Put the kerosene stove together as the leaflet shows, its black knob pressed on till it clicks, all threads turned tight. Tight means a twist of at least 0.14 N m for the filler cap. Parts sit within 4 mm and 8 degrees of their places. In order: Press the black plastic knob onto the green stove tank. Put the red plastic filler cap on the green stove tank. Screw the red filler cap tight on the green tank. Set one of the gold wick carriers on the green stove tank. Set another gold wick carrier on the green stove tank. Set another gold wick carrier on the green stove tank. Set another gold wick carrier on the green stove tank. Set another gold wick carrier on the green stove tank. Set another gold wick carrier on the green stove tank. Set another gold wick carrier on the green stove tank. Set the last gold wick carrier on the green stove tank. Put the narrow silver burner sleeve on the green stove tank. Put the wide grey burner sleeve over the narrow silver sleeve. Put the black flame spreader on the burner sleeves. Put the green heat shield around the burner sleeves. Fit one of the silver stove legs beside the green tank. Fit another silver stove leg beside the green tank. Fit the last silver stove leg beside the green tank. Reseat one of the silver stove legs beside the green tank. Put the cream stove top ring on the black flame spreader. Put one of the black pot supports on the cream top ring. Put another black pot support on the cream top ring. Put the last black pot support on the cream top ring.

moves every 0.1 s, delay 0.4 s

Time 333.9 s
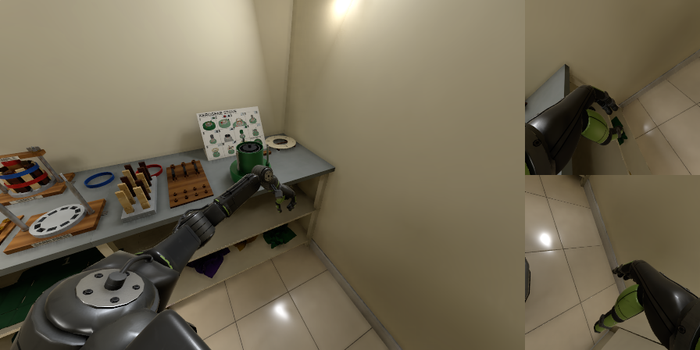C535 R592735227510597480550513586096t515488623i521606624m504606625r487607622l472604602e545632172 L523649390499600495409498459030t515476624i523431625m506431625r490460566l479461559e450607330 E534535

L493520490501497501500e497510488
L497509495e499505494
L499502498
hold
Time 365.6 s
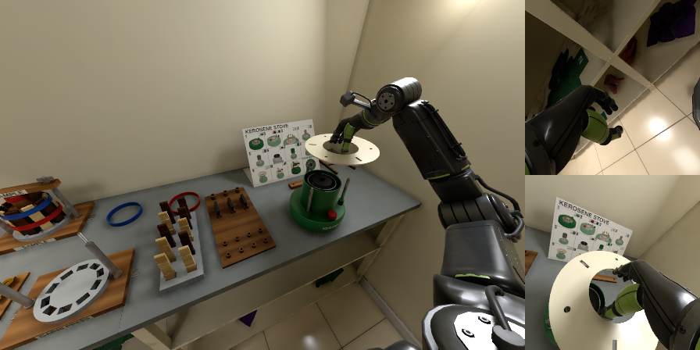C535 R561570387484599504499496600085t512505627i520604625m504606625r487605622l472604602e602570311 L404734248486597482530487406030t515476624i523431625m506431625r490460566l479461559e441633184 E478535

R499532499t512454480i501504499r491531483e513505484
R499530499i500502499e512503485
R499526498i500502499e509503488
R499517498t511454480i500502499e506501492
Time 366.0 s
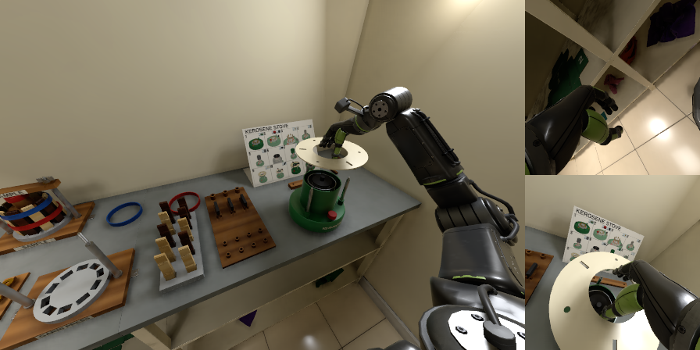C535 R555573386479598503491495599085t512505627i520604625m504607626r487605622l472604602e603573310 L404734248486597482530487406030t515476624i523431625m506431625r490460566l479461559e441633184 E478535

R499507499m503516494
R499501499
Ri500502499
Rt511455481
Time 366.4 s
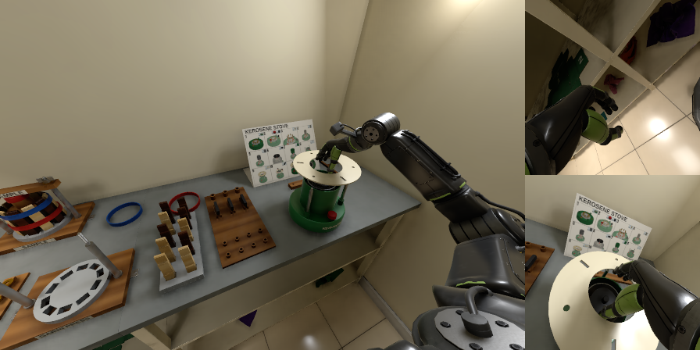C535 R554588386478598503490495599085t514505627i521605624m504607626r488605622l472604602e608575304 L404734248486597482530487406030t515476624i523431625m506431625r490460566l479461559e440633184 E478535

hold
Ri501503499
Rt511455481i501501499
Rt509455481i501499500
